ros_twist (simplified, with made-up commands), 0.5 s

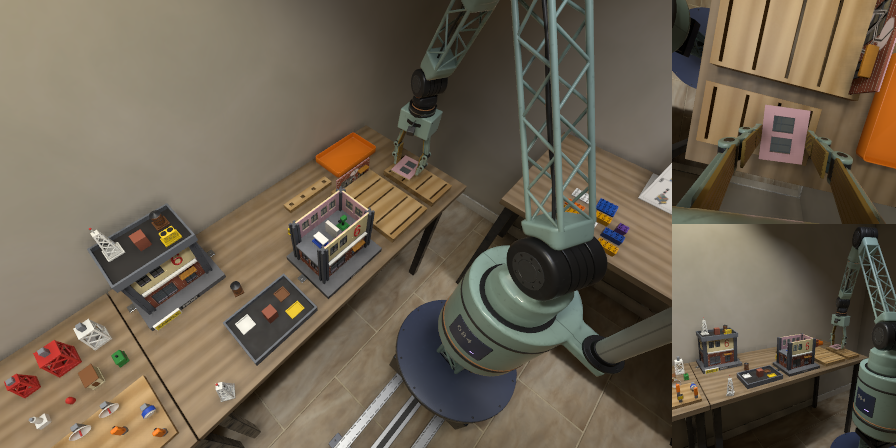R -132 -602 38, 0 0 -100, 30 -96 0, 84. Base. Camera 640 36 930, -33 -49 -80, -83 55 1

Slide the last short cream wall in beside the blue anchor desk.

twist: {linear: {x: 0.000, y: 0.001, z: 0.008}, angular: {x: 0.00, y: 0.00, z: 0.00}}
gripper: {position: 0.074}
cmd_vel: {linear: {x: 0.000, y: 0.000}, angular: {z: 0.000}}
